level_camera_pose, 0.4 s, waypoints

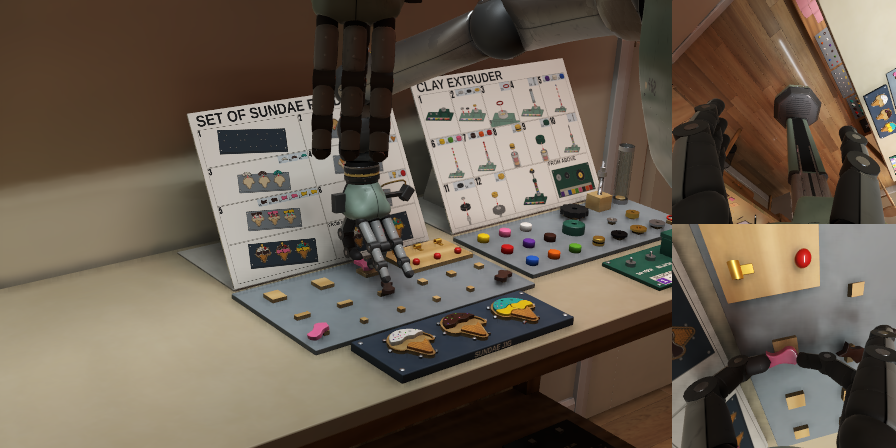R 75 742 1746, 7 99 -12, 51 -14 -85, 27, tips 0 -24 129, 23 97 134, 0 21 130, -23 97 134. L 24 258 935, 0 100 0, 4 0 100, 126, tips 0 76 145, 23 -74 147, 0 -74 147, -23 -74 147. Base. Camera 765, 1 36 93, 100 -4 0
R519686687507599488551486415027t500500500i500500500m500500500r500500500 L506565484500600500504500600126t500500500i500500500m500500500r500500500 B500500500

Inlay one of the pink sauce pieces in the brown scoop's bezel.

R519679686507599487551485415026i500503497m500499500
